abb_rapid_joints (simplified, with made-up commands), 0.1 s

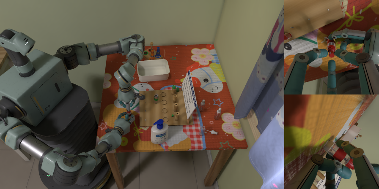R joints 84 7 -122 96 -144 -10 -137, 386 211 23, -16 89 -43, -10 41 90, 29, tips 0 29 103, 21 9 153, -16 4 151. L joints 86 52 -80 130 -129 119 -15, 382 221 107, 0 0 -100, 60 -80 0, 20, tips 0 18 146, 15 -9 146, -16 -9 146. Torso joints 252. Base. Camera 828 -375 1102, -32 55 -77, 88 48 -3
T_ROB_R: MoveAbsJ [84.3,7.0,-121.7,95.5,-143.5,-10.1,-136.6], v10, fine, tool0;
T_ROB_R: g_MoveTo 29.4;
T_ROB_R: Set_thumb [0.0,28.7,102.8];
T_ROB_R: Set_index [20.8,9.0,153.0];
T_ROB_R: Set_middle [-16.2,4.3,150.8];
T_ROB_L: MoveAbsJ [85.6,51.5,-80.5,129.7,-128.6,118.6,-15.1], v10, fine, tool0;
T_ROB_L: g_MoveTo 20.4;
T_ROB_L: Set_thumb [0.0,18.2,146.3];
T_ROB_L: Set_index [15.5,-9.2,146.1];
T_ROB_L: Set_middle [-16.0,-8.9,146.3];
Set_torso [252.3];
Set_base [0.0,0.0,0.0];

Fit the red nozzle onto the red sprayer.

T_ROB_R: MoveAbsJ [84.3,6.9,-121.9,95.5,-143.5,-10.0,-136.5], v20, fine, tool0;
T_ROB_R: g_MoveTo 14.5;
T_ROB_R: Set_thumb [0.0,28.3,102.3];
T_ROB_R: Set_index [1.2,2.0,145.4];
T_ROB_R: Set_middle [-0.3,2.2,145.0];
T_ROB_L: MoveAbsJ [87.1,51.6,-79.9,129.6,-127.5,119.7,-15.7], v80, fine, tool0;
T_ROB_L: g_MoveTo 20.2;
T_ROB_L: Set_thumb [0.0,18.3,146.3];
T_ROB_L: Set_index [15.3,-9.3,146.1];
T_ROB_L: Set_middle [-15.5,-8.7,146.2];
